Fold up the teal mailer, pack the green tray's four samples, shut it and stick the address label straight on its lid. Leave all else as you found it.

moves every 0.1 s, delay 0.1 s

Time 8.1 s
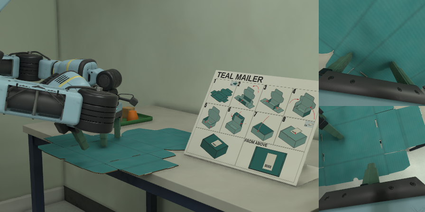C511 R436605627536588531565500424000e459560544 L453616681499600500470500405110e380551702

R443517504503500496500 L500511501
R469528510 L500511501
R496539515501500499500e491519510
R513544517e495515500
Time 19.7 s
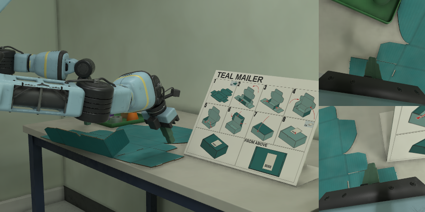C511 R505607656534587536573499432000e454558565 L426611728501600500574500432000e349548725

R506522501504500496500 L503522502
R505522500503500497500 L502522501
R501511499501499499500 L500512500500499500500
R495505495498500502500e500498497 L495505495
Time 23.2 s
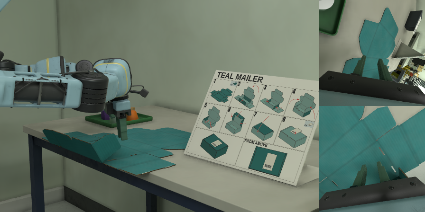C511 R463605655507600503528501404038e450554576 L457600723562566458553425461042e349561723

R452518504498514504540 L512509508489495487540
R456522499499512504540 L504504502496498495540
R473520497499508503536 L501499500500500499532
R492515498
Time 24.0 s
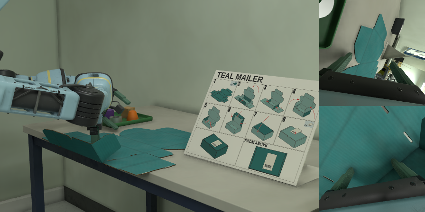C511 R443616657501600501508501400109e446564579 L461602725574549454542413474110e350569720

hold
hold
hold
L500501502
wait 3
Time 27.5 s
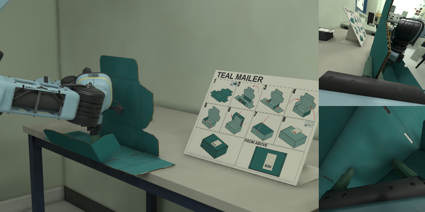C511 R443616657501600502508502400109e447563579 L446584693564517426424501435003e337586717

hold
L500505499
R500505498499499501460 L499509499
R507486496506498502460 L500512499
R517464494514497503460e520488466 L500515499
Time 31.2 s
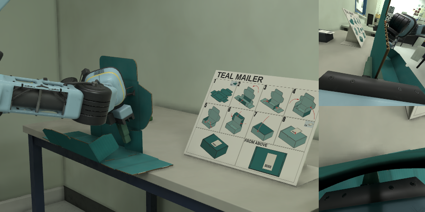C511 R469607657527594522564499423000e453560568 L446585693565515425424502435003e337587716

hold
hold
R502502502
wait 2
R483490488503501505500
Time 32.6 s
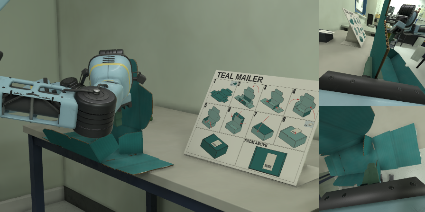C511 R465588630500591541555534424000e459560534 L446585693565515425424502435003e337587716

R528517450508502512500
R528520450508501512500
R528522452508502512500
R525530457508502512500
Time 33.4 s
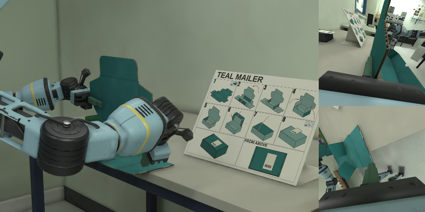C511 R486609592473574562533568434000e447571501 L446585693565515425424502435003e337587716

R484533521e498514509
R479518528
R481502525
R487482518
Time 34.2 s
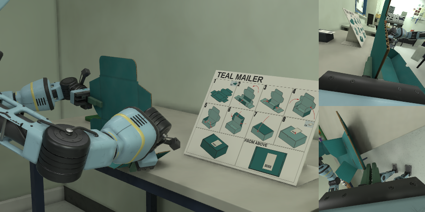C511 R476610603471571564530570436011e447574504 L446585694565516425424503435003e337587716

R489473512495514504540e503486495
R486482510493522506530e502485493
R485488507491527507540
R485491506491530507540
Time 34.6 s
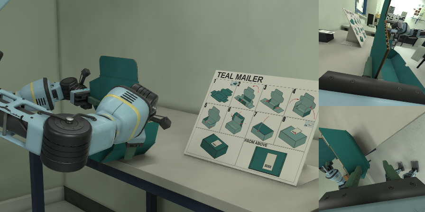C511 R471598607479574564513567427069e449568502 L446585694565516425424503435003e337587716

R484492507491531508526
R480494510494530508500
R472497516497530508500
R468499521498530509500
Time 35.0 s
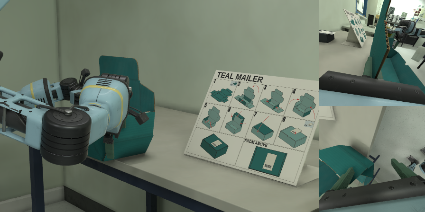C511 R464594608499580559471557423107e449565501 L446585694565515426425503434003e337587716

R467499528498528509500
R468500535498526510500e515510550
R468503541497523511500e516509561 L504515488
R473507539495511505500e512508560
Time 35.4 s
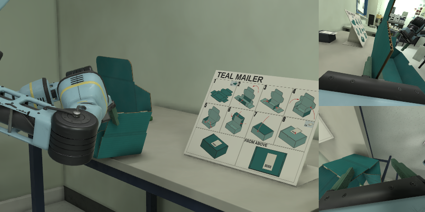C511 R452592615517581556431550448108e453567510 L445585697566515427425504434005e336587717

R488506527494503497500
R505506521497500494500
R519506523501500493500
R525507525502501493500
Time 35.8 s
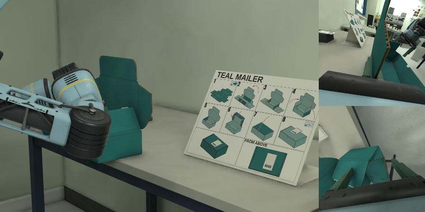C511 R446594628524584550424548455110e456570530 L446585694565514425424503435003e337588716

R524507524502501493500
R513508520499500494500
R500510515495499494500
R495512513494499494500e495510525
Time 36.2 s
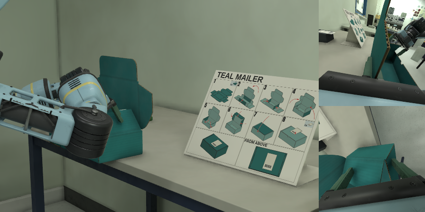C511 R454596637533580550429556457110e456572537 L446585694565514425424502435003e337588716

R495516512494500495500
R495518509493500497500
R496518505492499498500
R494515500488499503500
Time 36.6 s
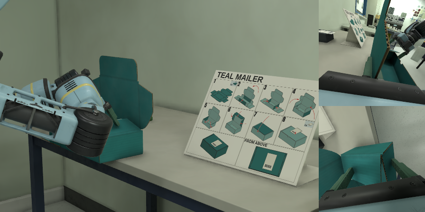C511 R452600641538583541433556451110e454574547 L446585694565514425424502435003e337588716

R493510495484497508500
R493506489480489512500e504484511
R496502484478479514500e507477505
R503498482479472513500
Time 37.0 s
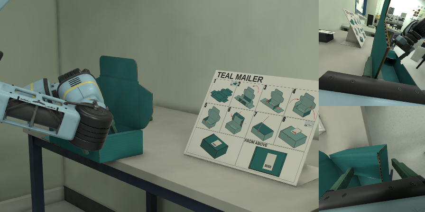C511 R449604640529592524433538436110e455571554 L446585694565514425424502435003e337588716

R508496484483468510500
R512497488488466506500
R515498491491465503500
R516499493493463501500
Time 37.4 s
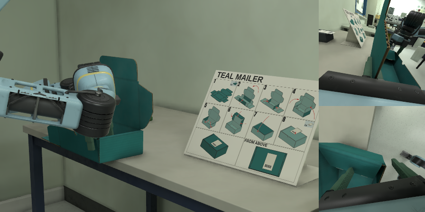C511 R451602633510599508467511406110e457563553 L446585694565514425424502435003e337588716

R516500496495463499470e503489496
R512501501496463498500e502490500
R507501506497463498460e500493507
R498502511497463499460e499495510
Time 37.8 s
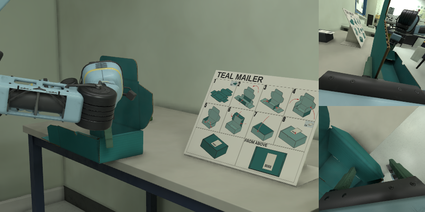C511 R457601632507600506522504403090e458559552 L446585694565515425424502435003e337588716

R493502512497465499500e498495512
R494503508497478499500
R498502503499492499500
hold
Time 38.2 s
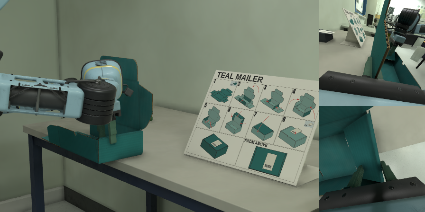C511 R455602636507600505563500422051e457557556 L446585694564515425424502435003e337587716

hold
R509508507505500494495
R518515513511500487491
R523518515513500484500
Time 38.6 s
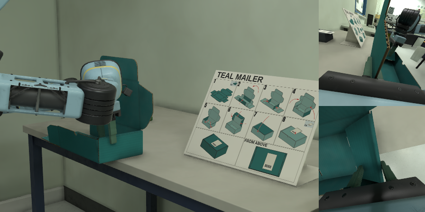C511 R456602637510599508564500424050e457558556 L446585694565515425424502435003e337587716

R522518518512500485494
R522516518511500487500
R519517517509499488494
R515514511503499490500
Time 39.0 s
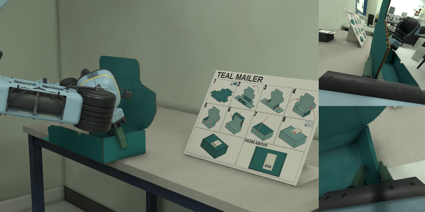C511 R465607642531592524564499423039e457562552 L446585694565515426425502434003e337587716

R510509507497500492488
R508506501496501495500
R508505498497501497490
R508505497497502498490e501496502
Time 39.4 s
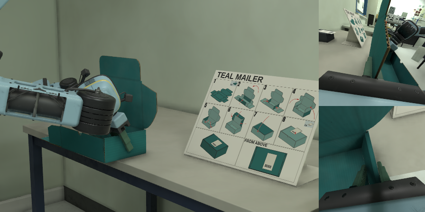C511 R469610643539588527565494424031e457563552 L446585694565515426425502434003e336587716

R507505497496502497490
R506505498496502497490
R505506498496503497490
R504506499499503500490
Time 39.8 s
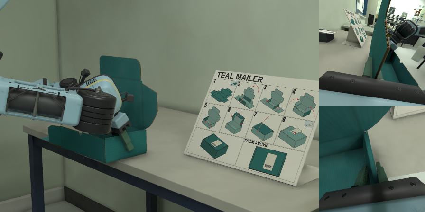C511 R470610643538588529566496425025e458562550 L446585694565515426425502434003e337588716

R504507500501503502490
R503507501500503501490
R503507501499502499491
R502507501498502498492
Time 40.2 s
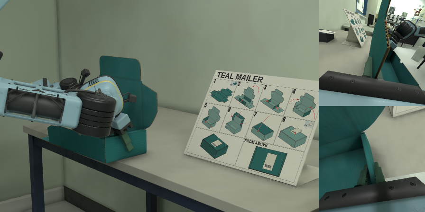C511 R470610643535588532565502424015e458563548 L446585694565515426425502434003e337588716

R502507502498502498493
R502507502498502499494
R501507502498502499494
R501506503498502499495
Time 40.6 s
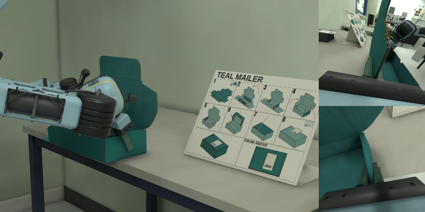C511 R471610642535588532566502424011e458563547 L446585694565515426425502434003e337588716

R501506503498502499495
R500506503498502499495
hold
hold
R500511504498503499508
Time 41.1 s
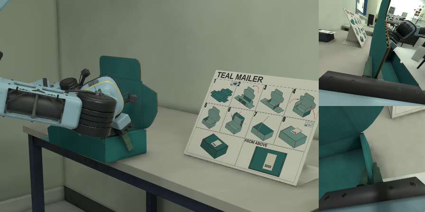C511 R471610642535588532566501425009e458563547 L446585694565515426425502434003e337588716

R500516503
R500519503
R499520503499502500508
R499517503
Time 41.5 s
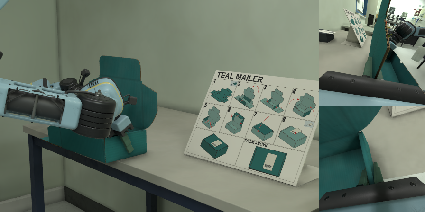C511 R471611642536588531565500424011e457564548 L446585694565515426425502434003e337588716

R499512503499501499500
hold
hold
R500507503500501499490 L502509496500502504519
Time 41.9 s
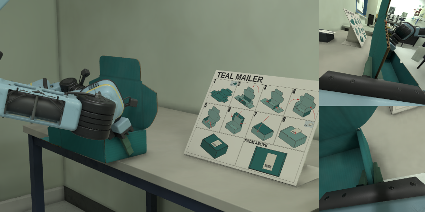C511 R471613642535589530565500424011e457565548 L446585694565515426425502434003e337588716

R500503503 L502504496
R500502503 L502502496500501503500
R500502502500501498500 L498498502500499502500
L484500517503494508500e479486513
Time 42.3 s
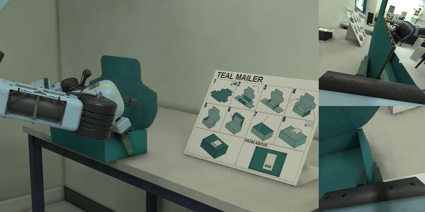C511 R471613643535589530565501424009e457565548 L446586693564517425424500435022e337587716

L471502533506489514500e461475521
L463503543507487517500e455470522
L465508542506486517478e460471517
L477518541507486517500
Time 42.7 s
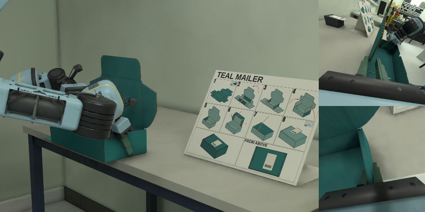C511 R471613643535588530565500424009e457565549 L434587707570536438436492424022e324579723

L490532536507486518500
L504542524507486518500
L514545510506487516500
L523534491504492509500
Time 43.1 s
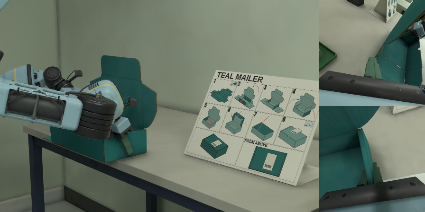C511 R471613643535588530565500424009e457565549 L431601720568559458456487411000e318572726

L525519480
L516508484
L506503494500500501500
hold
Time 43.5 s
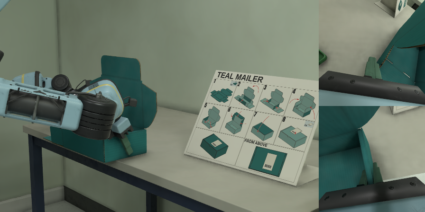C511 R471613643535589530565500424009e457565549 L439608714567564462461487409000e326576724

hold
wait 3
L500501499
hold
hold
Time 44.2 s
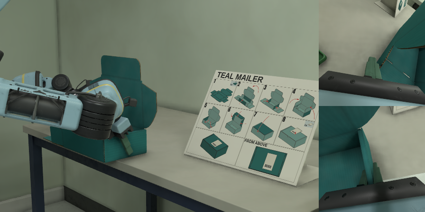C511 R471613643535588530565500424009e457565549 L439608714567564462461486409000e326576724

hold
L491503488500497502500
L482506476500492504500
L481505472501486507500
